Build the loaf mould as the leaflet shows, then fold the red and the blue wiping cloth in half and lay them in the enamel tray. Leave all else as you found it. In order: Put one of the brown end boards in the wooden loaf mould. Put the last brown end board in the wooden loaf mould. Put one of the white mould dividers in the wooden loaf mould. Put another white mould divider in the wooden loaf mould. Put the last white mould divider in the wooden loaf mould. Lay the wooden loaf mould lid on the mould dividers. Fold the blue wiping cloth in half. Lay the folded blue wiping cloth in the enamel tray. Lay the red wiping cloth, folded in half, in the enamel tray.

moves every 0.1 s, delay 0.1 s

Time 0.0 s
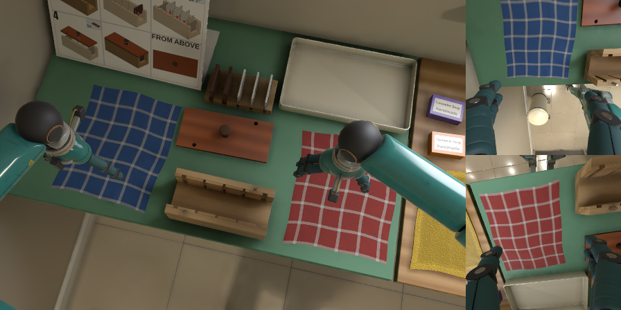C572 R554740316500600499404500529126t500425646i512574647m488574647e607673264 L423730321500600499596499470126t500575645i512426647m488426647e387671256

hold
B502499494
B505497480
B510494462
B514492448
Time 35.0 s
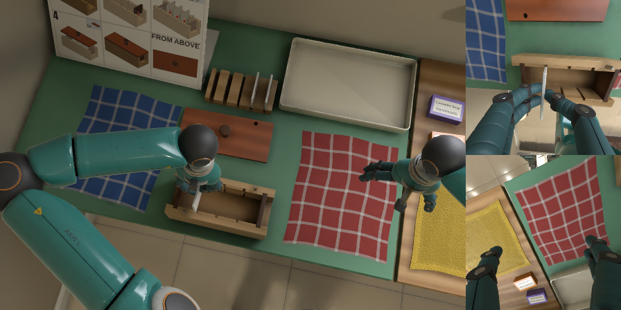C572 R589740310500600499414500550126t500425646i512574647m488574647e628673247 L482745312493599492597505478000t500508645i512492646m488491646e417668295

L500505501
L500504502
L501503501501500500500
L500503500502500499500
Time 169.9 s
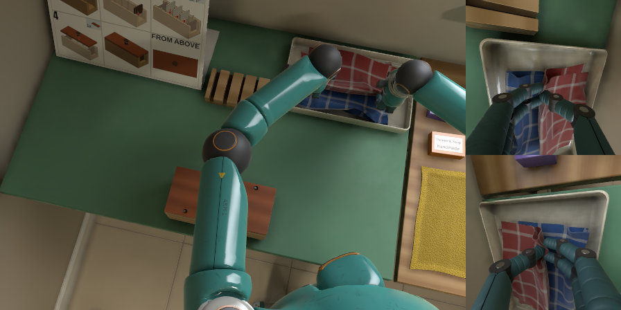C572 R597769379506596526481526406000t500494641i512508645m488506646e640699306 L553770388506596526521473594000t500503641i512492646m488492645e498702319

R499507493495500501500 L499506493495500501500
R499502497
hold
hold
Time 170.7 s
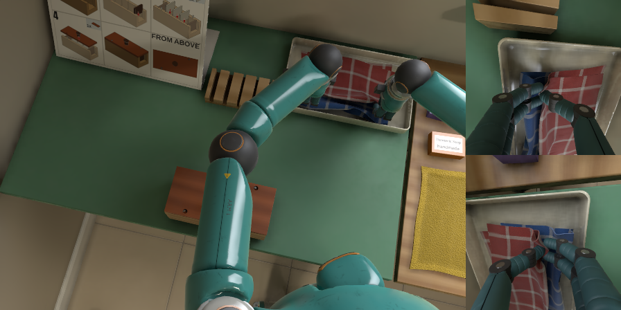C572 R596772374504599516480517403000t500494641i512508645m488506646e639701306 L552773384504598517521483596000t500503641i512492646m488492645e501703318

R499500497496500501500t500489504i500507502m500509501 L499500497496500500500t500513504i500493501m500492501
R500499498t500488504i500508502m500510501 L499499498498499500500t500514504i500492501m500491502
R500497497499500500500t500492502 L500497497499500501500m500493501
R500494495i500503500 L499495495t500504500i500497500m500497500
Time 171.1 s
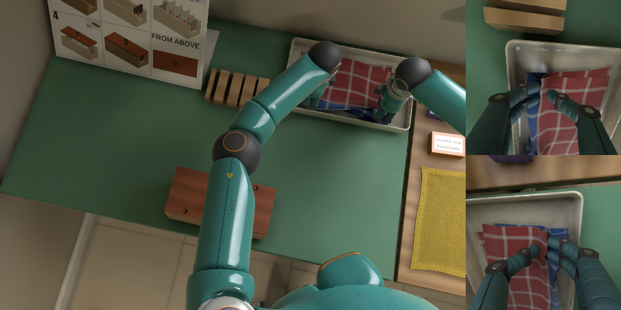C572 R596772373503599512480513403010t500486645i512513646m488512646e637701306 L551773383503599512521487597009t500514645i512487646m488487646e503703318

R499491494i500501500m500501500 L499492494t500501500
R498490494 L498490494
R498487493t500501500 L498486493
R498484491t500496500i500505500m500505500 L498484491t500504500i500495500m500495500
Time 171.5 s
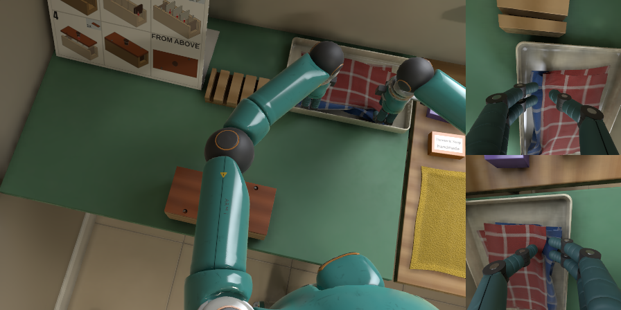C572 R595768370503599512480512403017t500482645i512516647m488516646e640700306 L551769380502599512521488597016t500517645i512484647m488484646e500701319

R497478487t500487500i500513500m500513500 L497478487t500513500i500487500m500487500
R496472482498500501500t500496500i500504500m500504500 L496472482499500500500t500504500i500496500m500496500
R494468476493500502500t500492500i500509500m500509500e509482499 L494468475493500501500t500508500i500491500m500492500
R493468470488500502500t500487500i500514500m500514500 L493467470488500502500t500513500i500486500m500487500
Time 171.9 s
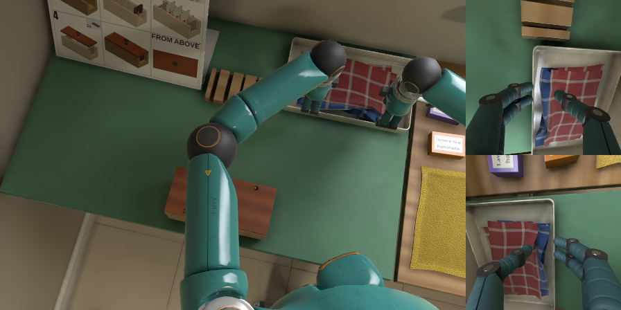C572 R594758364502599510480510403032t500475645i512524647m488524647e645695305 L549758373502599511521489597031t500525646i512476647m488476646e491698319

R492469465491500502500t500481500i500519500m500519500 L492468465491500502500t500519500i500481500m500481500
R491471461496500501500 L492471460
R491472459 L491471459
R491475461 L491474462
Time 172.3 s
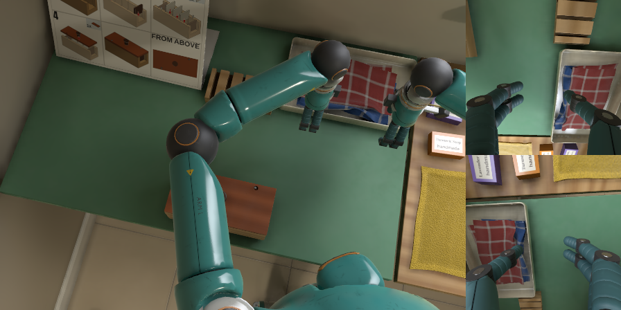C572 R591745348500600500480500402067t500457646i512541647m488541647e650689303 L546745357500600501521499598066t500542646i512459647m488459647e483692319

R493481470 L493480470
R496487480 L496487479
R498493491 L498493490
R499498497 L500498497
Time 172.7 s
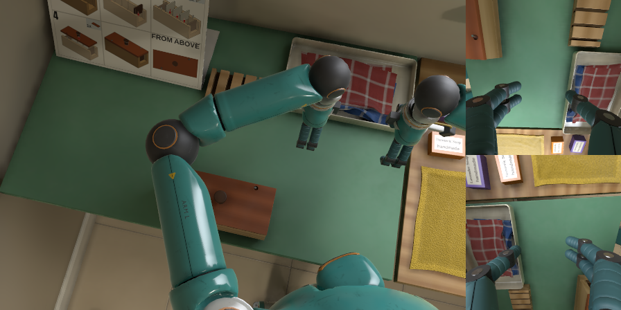C572 R588737336500600500480500402070t500456645i512543647m488543647e654685301 L543737346500600501521499598069t500544646i512457647m488457646e475689318

L500500500499500500500
hold
hold
hold
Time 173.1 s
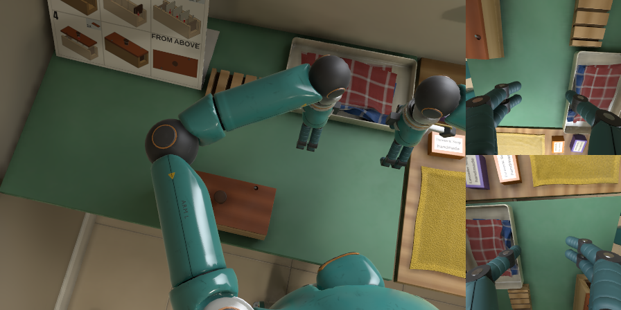C572 R588737336500600500480500402070t500456645i512543647m488543647e654685301 L543737346500600500521500598069t500544646i512457647m488457646e475688318

hold
hold
hold
hold
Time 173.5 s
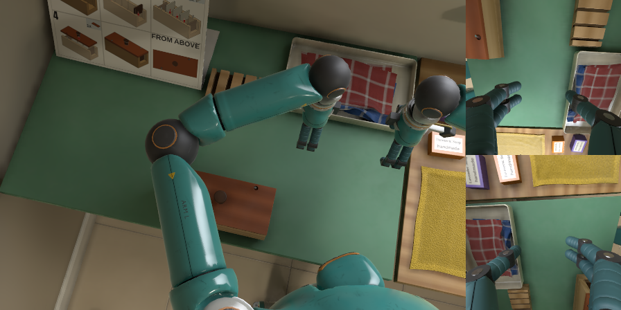C572 R588737336500600500480500402070t500456645i512543647m488543647e654685301 L543737346500600500521500598069t500544646i512457647m488457646e475688318

hold
hold
hold
hold
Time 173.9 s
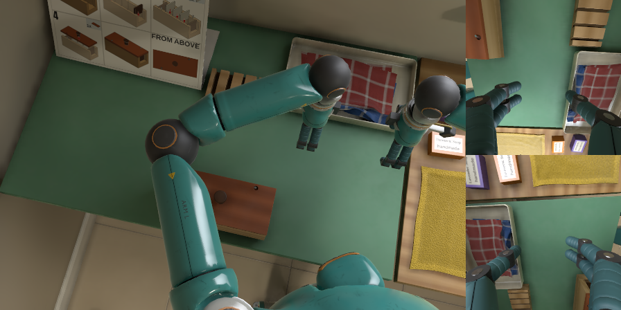C572 R588737336500600500480500402070t500456645i512543647m488543647e654685301 L543737346500600500521500598069t500544646i512457647m488457646e475688318

done
